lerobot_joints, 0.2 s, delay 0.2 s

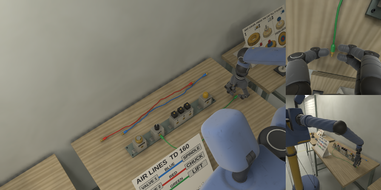R joints 90 76 -121 89 -58 0 93, 601 -732 30, 0 0 -100, 98 19 0, 22, tips 0 -23 158, 15 21 160, -15 22 160. Torso joints 892. Base. Camera -131 388 1675, 54 -31 -78, -60 -80 -9
{"j1.pos": 89.5, "j2.pos": 76.1, "j3.pos": -121.2, "j4.pos": 89.4, "j5.pos": -58.1, "j6.pos": -0.4, "j7.pos": 92.6, "grip.pos": 15, "thumb_x.pos": 0.0, "thumb_y.pos": -23.2, "thumb_z.pos": 158.3, "index_x.pos": 15.2, "index_y.pos": 21.2, "index_z.pos": 159.9, "middle_x.pos": -15.2, "middle_y.pos": 21.7, "middle_z.pos": 160.2, "t1.pos": 892.5, "forward.pos": 0.0, "left.pos": 0.0, "turn_left.pos": 0.0}

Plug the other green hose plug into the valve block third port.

{"j1.pos": 88.5, "j2.pos": 75.7, "j3.pos": -121.2, "j4.pos": 89.3, "j5.pos": -57.1, "j6.pos": -0.6, "j7.pos": 92.9, "grip.pos": 14, "thumb_x.pos": 0.0, "thumb_y.pos": -23.2, "thumb_z.pos": 158.2, "index_x.pos": 15.2, "index_y.pos": 21.7, "index_z.pos": 159.8, "middle_x.pos": -15.2, "middle_y.pos": 22.3, "middle_z.pos": 160.3, "t1.pos": 892.4, "forward.pos": 0.0, "left.pos": 0.0, "turn_left.pos": 0.0}
